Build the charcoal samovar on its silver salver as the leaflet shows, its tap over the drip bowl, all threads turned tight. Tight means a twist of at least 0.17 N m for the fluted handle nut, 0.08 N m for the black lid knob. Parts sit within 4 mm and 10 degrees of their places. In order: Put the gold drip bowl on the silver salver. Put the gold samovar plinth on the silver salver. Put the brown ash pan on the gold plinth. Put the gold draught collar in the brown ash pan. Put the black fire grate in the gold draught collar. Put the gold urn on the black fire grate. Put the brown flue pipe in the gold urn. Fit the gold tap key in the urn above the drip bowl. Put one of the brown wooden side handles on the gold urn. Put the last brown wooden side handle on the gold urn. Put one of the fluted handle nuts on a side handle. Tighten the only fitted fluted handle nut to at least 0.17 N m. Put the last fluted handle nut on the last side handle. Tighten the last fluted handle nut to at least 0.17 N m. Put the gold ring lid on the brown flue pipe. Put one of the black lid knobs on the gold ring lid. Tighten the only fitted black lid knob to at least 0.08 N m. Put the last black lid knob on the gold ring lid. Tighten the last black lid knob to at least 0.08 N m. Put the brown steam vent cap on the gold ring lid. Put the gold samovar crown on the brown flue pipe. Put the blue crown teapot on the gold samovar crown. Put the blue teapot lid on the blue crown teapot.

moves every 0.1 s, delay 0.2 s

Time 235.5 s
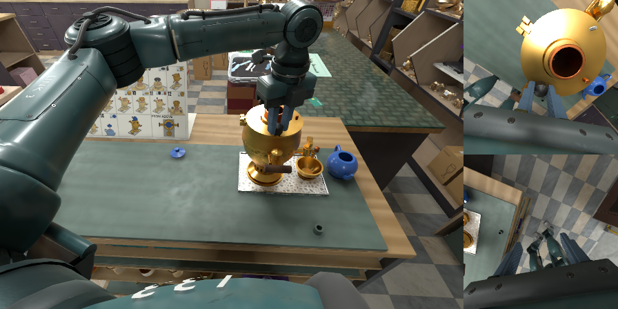C544 R597565271500600500554500416072e630522205 L527580349500600500592500539024e455532333 E523544

L500500500500538500500e500499500
L500500500500547501500
L500500500500551501500
L500500500500551501500
L500500500500551501500e500501500
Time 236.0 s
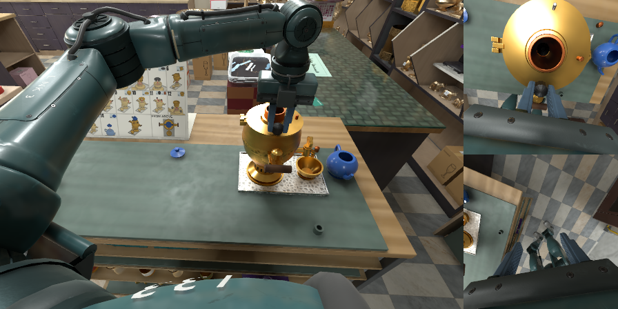C544 R597564271500600500554500416072e630522205 L527580349500600500598500478024e454532333 E523544

L500500500500551501500
L500500500500552501500
L500500500500552501500
L500500500500552501500e501500500
L500500500500552501500
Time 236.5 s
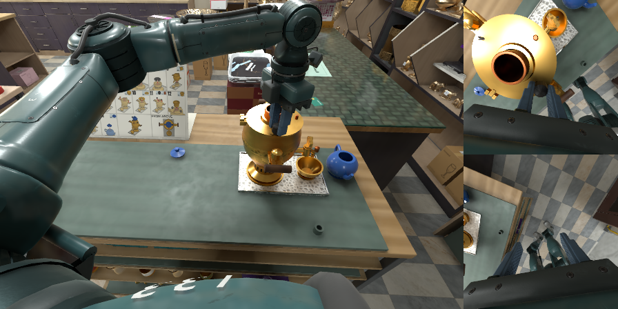C544 R597564271500600500554500416072e630522205 L527580349501600500536500407024e454534333 E523544

L500500500500550501500
L500500500500549501500
L500500499500543501500e501499500
L500500499500535500500
L500500500500530500500
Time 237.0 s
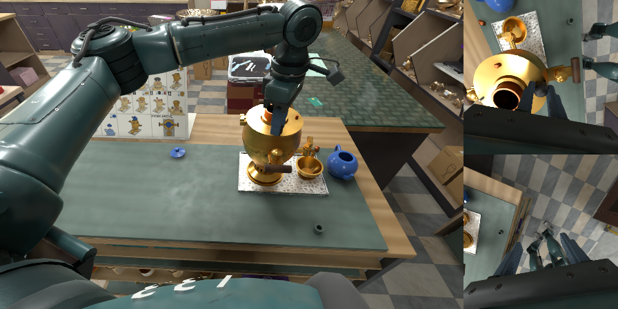C544 R597564271500600500554500416072e630522205 L527580349500600500445500417024e455535333 E523544

L500500500500527501500
L500500500500527501500
L501500500500528500500
L501500500500528500500
L500500500500527501500e502499500
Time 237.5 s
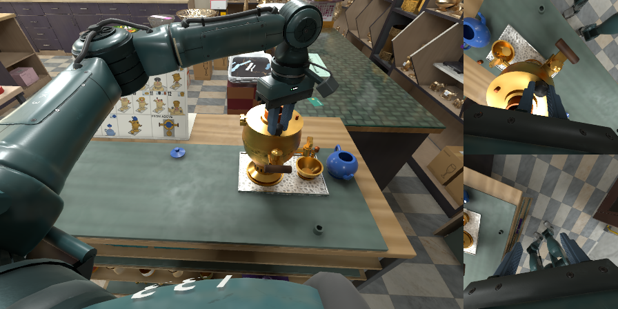C544 R597565271500600500554500416072e630522205 L527581349500600500409500459024e455535333 E523544

L500500500500527501508
L500500500500528500500
L500500500499528500500
L500500500499526501500e502499500
L500500499500520501500
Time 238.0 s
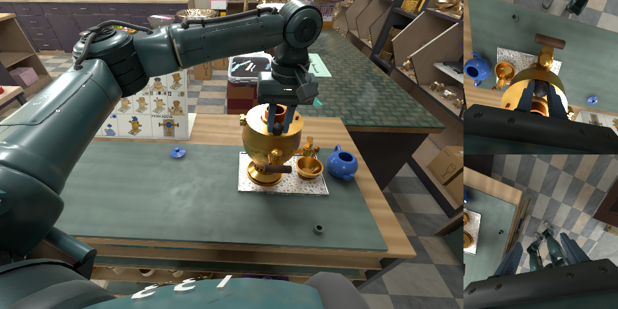C544 R597565271500600500554500416072e630522205 L527581349500600500401500510025e455536333 E523544

L500500500500509500508
L500500500500502500508
hold
hold
hold
